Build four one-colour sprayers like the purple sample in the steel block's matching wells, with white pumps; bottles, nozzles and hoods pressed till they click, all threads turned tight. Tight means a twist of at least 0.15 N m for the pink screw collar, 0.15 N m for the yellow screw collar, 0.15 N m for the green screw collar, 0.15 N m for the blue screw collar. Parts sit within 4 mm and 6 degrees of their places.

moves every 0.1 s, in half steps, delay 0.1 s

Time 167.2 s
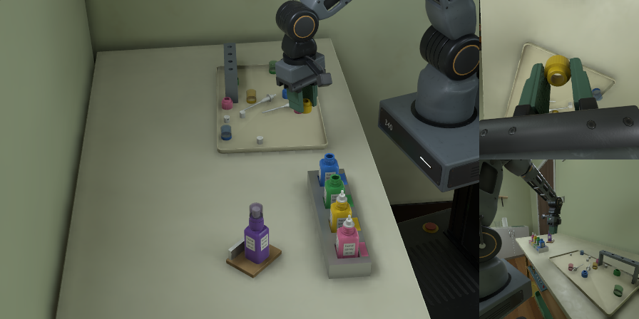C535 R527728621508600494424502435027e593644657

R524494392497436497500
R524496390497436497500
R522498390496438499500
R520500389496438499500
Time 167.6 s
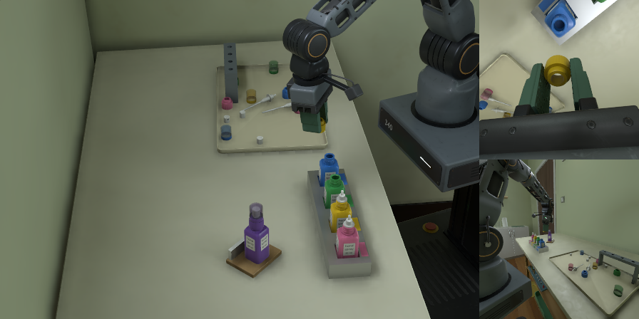C535 R532726599512599498463503407027e589647647

R518504389496440499500
R516508388496442501500
R517512393496446501500
R517518401496450499500
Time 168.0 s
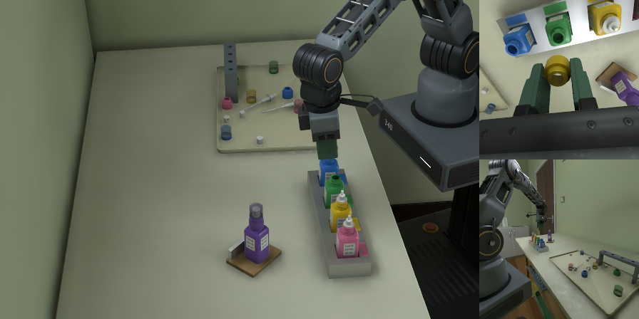C535 R535727576512599501506501400027e585654634

R519530433499460496500
R517536467502474494500
R511524491503488497500
hold
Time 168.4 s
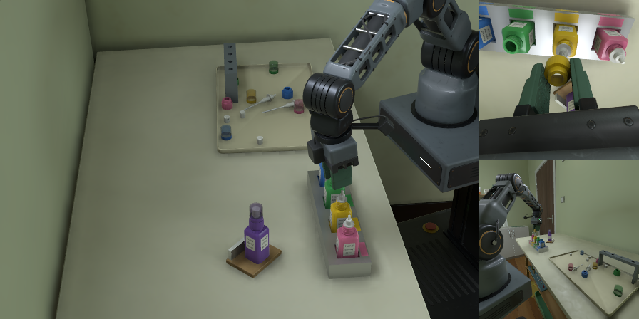C535 R539732561513599505535500406027e583662624

hold
hold
hold
R499506498
R499512496498500499500
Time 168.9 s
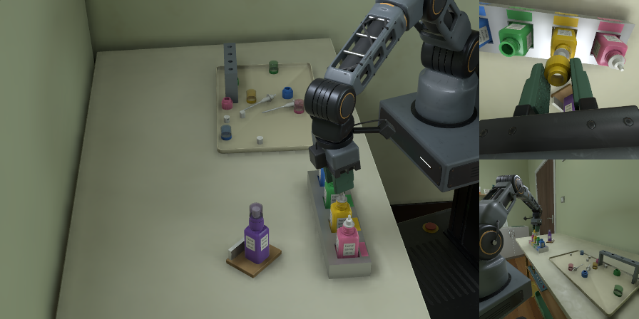C535 R540733561514599506536500407027e583663623

R499520496
R501524498
R501528498
R501528498
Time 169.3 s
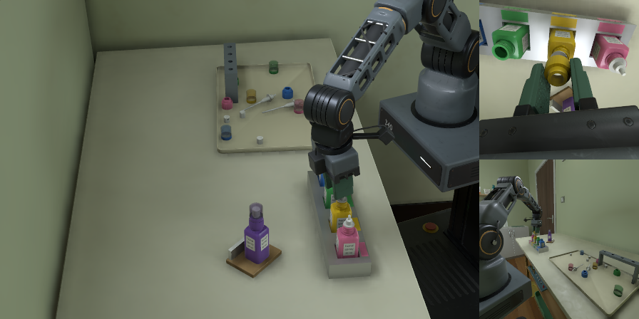C535 R539737560514599505536500407027e582664622

R500518500
R500508500
R498504499
R499504498
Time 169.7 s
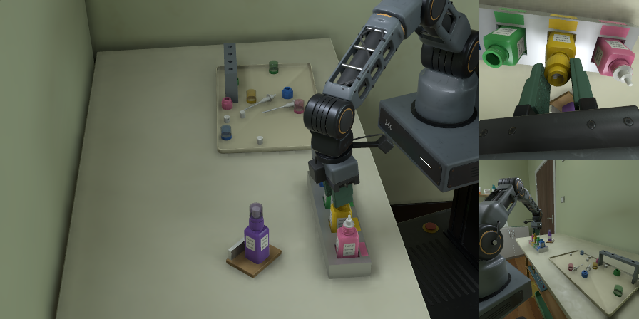C535 R539741560514599505536499407027e581665621

R499506498
R501508498
R500508500
R500510500
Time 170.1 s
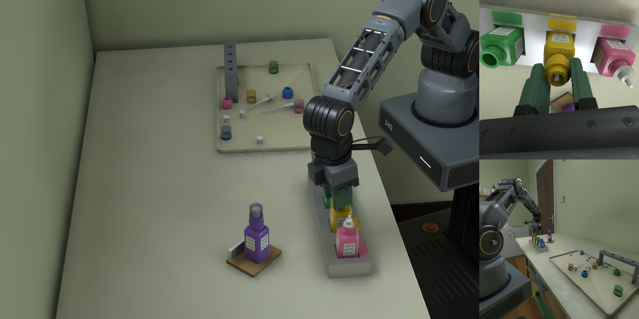C535 R539741559514599505536500407027e581666620

hold
hold
R500504500500500500510
hold
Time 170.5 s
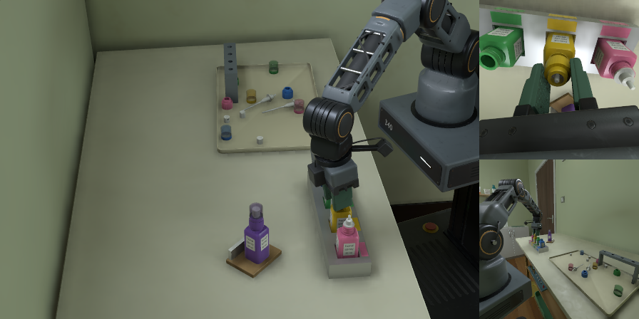C535 R539742559514599505536499407027e581666620

hold
hold
hold
hold
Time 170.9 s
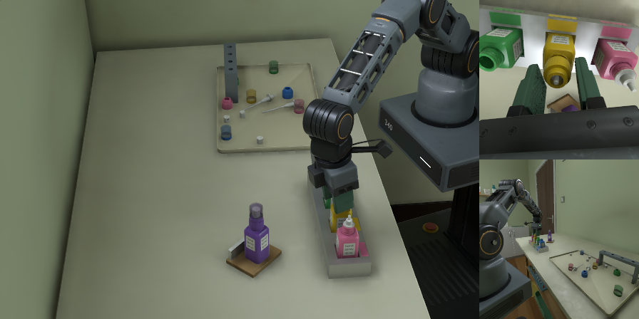C535 R539743559514599505536500407037e581666620

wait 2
R502498501499494502500
R502498501496488505500
R503498503495480509500
R503498503495476511500
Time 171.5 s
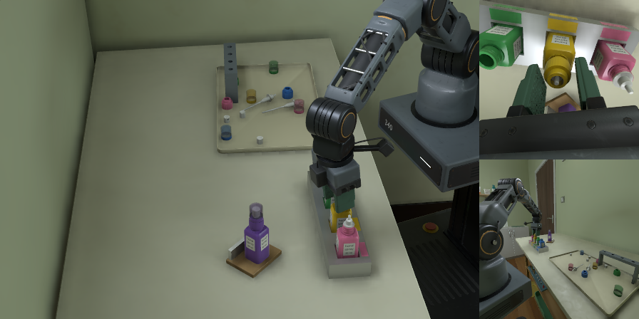C535 R540743559511599504542499409037e582665621

R503498503495474511500
R504498501493474510500
R504498501493478509500
R504498501496484507500
